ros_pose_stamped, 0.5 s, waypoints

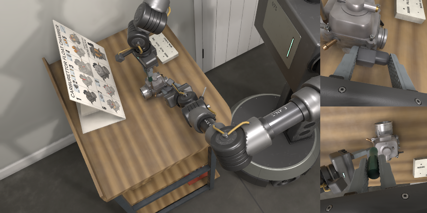R 594 -88 995, 0 0 -100, 33 -95 0, 18. L 523 -86 834, 20 -79 -58, -97 -24 0, 50. Base. Camera 623 654 1989, -3 -50 -86, -96 26 -12
right_pose: {position: {x: 0.5944, y: -0.0879, z: 0.9945}, orientation: {x: -0.986, y: -0.166, z: 0.000, w: 0.000}}
right_gripper: {position: 0.0176}
left_pose: {position: {x: 0.5233, y: -0.0862, z: 0.8337}, orientation: {x: 0.699, y: -0.547, z: 0.362, w: 0.284}}
left_gripper: {position: 0.0503}
base: {forward: 0.0000, left: 0.0000, turn_left: 0.000}

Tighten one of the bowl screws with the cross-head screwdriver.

right_pose: {position: {x: 0.5952, y: -0.0880, z: 0.9952}, orientation: {x: -0.720, y: -0.694, z: -0.001, w: 0.001}}
right_gripper: {position: 0.0015}
left_pose: {position: {x: 0.5233, y: -0.0862, z: 0.8335}, orientation: {x: 0.699, y: -0.548, z: 0.363, w: 0.283}}
left_gripper: {position: 0.0409}
